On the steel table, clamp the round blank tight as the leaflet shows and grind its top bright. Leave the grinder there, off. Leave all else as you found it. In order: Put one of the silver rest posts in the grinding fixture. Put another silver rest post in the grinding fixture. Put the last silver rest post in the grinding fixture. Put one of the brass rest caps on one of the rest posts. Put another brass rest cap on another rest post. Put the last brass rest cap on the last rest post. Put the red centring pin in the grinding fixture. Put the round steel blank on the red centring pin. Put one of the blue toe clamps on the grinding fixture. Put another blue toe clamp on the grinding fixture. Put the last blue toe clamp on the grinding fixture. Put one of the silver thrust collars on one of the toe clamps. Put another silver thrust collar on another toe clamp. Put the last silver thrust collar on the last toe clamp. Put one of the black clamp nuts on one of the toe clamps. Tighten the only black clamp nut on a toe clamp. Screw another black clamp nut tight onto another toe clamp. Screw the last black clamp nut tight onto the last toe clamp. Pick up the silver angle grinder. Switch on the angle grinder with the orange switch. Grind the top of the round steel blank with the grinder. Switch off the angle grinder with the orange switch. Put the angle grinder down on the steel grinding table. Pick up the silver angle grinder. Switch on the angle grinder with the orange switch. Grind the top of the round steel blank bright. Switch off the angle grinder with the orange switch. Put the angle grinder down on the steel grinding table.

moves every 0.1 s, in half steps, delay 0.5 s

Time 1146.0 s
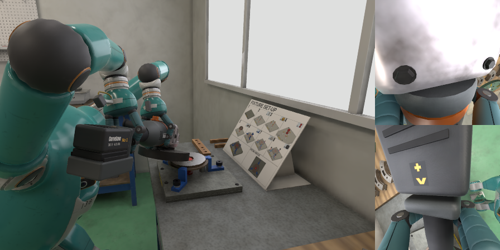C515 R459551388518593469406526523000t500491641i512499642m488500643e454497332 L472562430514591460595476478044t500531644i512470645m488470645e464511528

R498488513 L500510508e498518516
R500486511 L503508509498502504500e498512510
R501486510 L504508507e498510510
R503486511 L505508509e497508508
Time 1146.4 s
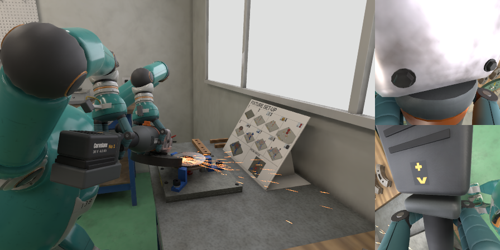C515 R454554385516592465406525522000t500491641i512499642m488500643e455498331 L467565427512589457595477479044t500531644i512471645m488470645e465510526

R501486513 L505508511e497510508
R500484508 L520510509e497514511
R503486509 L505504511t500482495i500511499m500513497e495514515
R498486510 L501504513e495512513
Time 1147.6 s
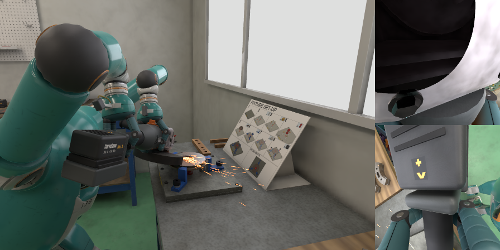C515 R457555391513592463405523522000t500491641i512500643m488499643e459497338 L469566432510589455596479480039t500530644i512474644m488475645e462514532

R503486506 L507504510e497510508
R501486507 L505504511e497510506
R504486507 L507504510e497508506
R504486507 L507504510e497508506
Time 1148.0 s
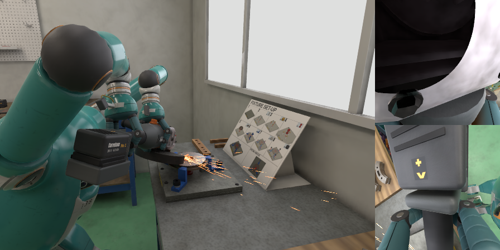C515 R458555392513592463405523522000t500491641i512500643m488499643e460497340 L470566434510589455596479480039t500530644i512474644m488475645e461514534

R504486507 L507504510e497508506
R504486507 L507504510e498510507
R506486506 L508504509e498508504
R506486506 L508504509e498508504
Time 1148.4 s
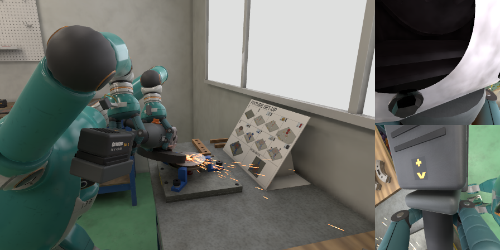C515 R459555394513592463405523522000t500491641i512500643m488499643e460497341 L472566435510589455596479480039t500530644i512474644m488475645e460515536

R504486504 L508504509e498508504
R504486504 L508504509e498508504
R506486506 L508504509e498508504
R507486504 L508504509e500510506
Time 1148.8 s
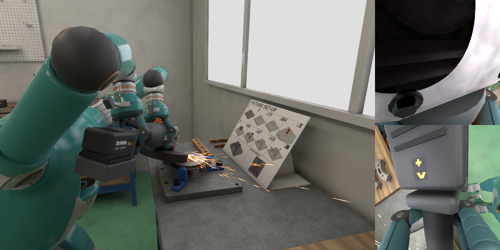C515 R461555395513592463405523522000t500491641i512500643m488499643e461498343 L474566437510589455596479480039t500530644i512474644m488475645e460516537

R507486504 L510504507e500508506
R507486504 L510504507e500506503
R506486503 L510504507e498506504
R506484503 L508500506e500506503
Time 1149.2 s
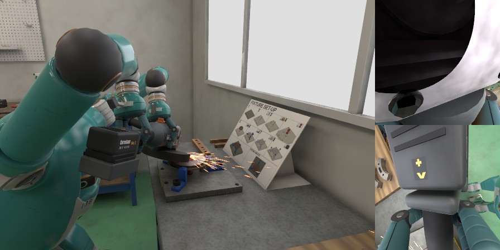C515 R463555397513592463405523522000t500491641i512500643m488499643e462498344 L475566438510589455596479480039t500530644i512474644m488475645e459517538

R501472499506498497500 L507478504506502497500e502490490
R497462494512498492500 L503458503511502495500e502476482
R495468491510500493500 L499458501509502495500i500513498e500480486
Le497490497
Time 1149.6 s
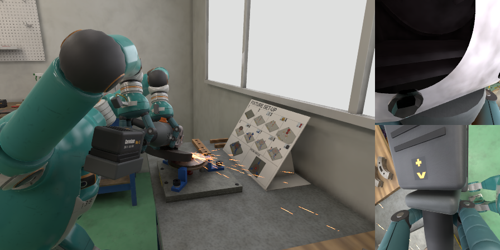C515 R465555398513592463405523522000t500491641i512500643m488499643e463499345 L478566439510589455596479480039t500530644i512474644m488475645e459517539

L498488507501502501500
hold
hold
hold
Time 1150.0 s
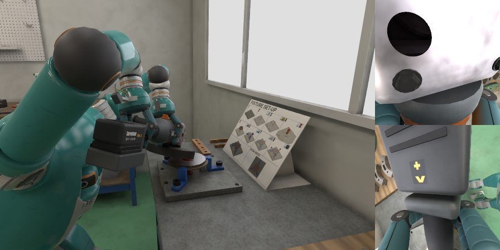C515 R466551398517593467406525523000t500491641i512499642m488499643e461498343 L479562439513590459595477478039t500530644i512474644m488474645e460515536

hold
hold
hold
hold
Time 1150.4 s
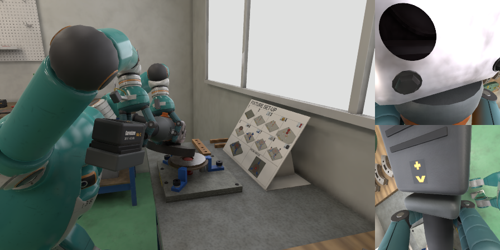C515 R466550398517593468406525523000t500491641i512499642m488499643e461497342 L479562439513591460595476478039t500530644i512474644m488474645e460514536

hold
hold
hold
hold
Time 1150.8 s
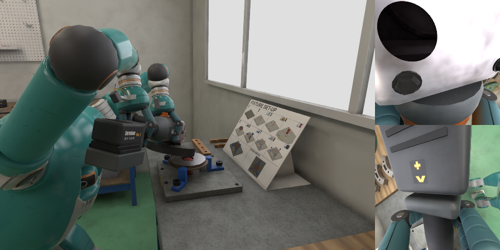C515 R466550398517593468406525523000t500491641i512499642m488499643e461497342 L479562439513590459595476478039t500530644i512474644m488474645e460514536

hold
hold
hold
hold
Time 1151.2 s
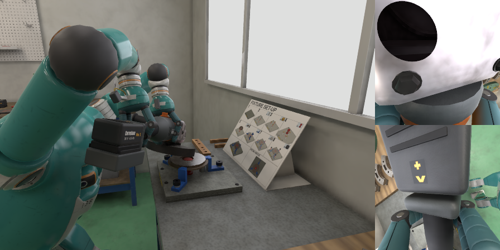C515 R466550398517593468406525523000t500491641i512499642m488499643e461497342 L479562439513590459595476478039t500530644i512474644m488474645e460514536

hold
R493492493 L494488503
R485492473 L485490481
R476492448 L476490457
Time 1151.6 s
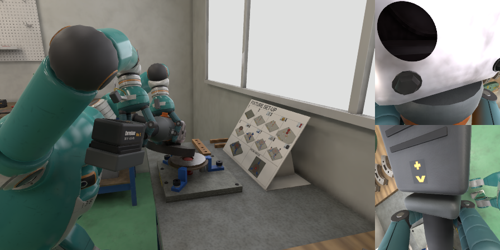C515 R466550398517593468406525523000t500491641i512499642m488499643e461497342 L479562439513590459595476478039t500530644i512474644m488474645e460514536

R471492434500498503500 L470492443499502501500e525478448
R472494438 L473494446e523480451
R480504464500500503500 L481506471500500503500e516492471
R490514490497500503500 L492516497497502503500e504506496
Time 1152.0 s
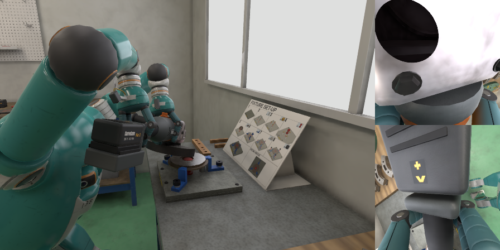C515 R466551397517593468406525523000t500491641i512499642m488499643e461497342 L479562438513590459595476478039t500530644i512474644m488474645e460514536

R497508503493500507500 L497518508493502507500e500518514
R498496507491500508500 L497512511491500508500e498522521
R498488507496500507500 L495508510494502508500e497516514
R498488507498500504500 L498508510e497514514
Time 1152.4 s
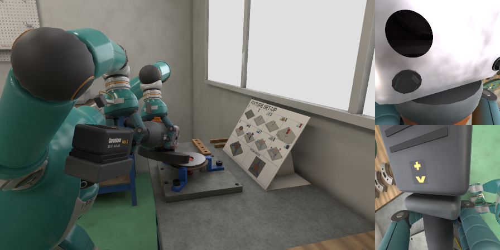C515 R461551385517593467406525523000t500491641i512499642m488500643e456499331 L474563426513590459595477478039t500530644i512474644m488474645e465511526

R500486506 L503508509e498512507
R500486506 L503508509e498510507
R500486508 L504508510e497510508
R500486508 L503508511e497512508
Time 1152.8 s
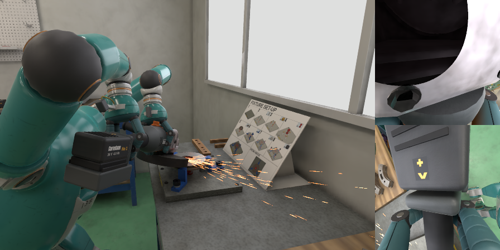C515 R461554385514592462405523521000t500492641i512500643m488499643e458500332 L473566427510588454596479480039t500530644i512475644m488474645e466513527

R501486507 L504508510e497510508
R500484506 L503508509e498512510
R501486504 L504508507e498510507
R503486506 L504508507e498510510
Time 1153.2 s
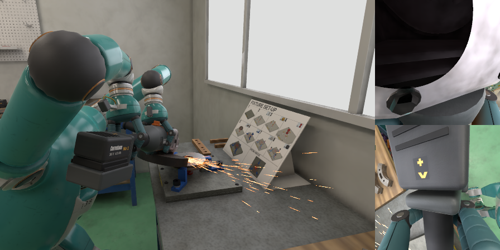C515 R461555387513592462405523521000t500492641i512500643m488499643e459500334 L473566428510589455596479480039t500530644i512475644m488474645e465514529

R503486506 L505508509e500514508
R503484506 L505508509e500514508
Le500510506
hold
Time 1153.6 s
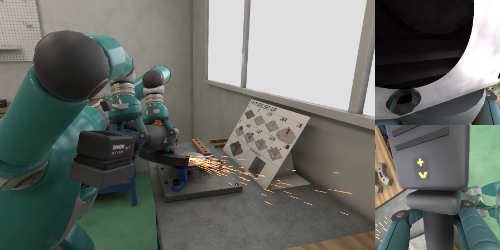C515 R462555388513592462405523521000t500492641i512500643m488499643e459500336 L474566429510589454596479480039t500530644i512475644m488474645e465514530

R497486500
hold
hold
hold
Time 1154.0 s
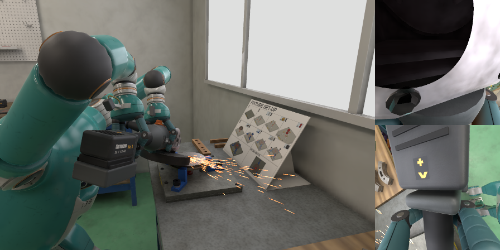C515 R463554389513592462405522521000t500492641i512500643m488499643e460500337 L475566430510589455596479480039t500530644i512475644m488474645e464515531

hold
R499486501 L501508504
R501486504 L506508506
R504484504 L507508507
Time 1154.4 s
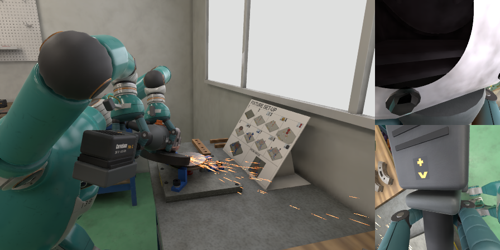C515 R463555389513592462405522521000t500492641i512500643m488499643e460500337 L475566430510589455596479480039t500530644i512475644m488474645e464515531

R504484504 L507508507
R504486504 L507508507
R504486504 L508508506
R506486503 L508508506
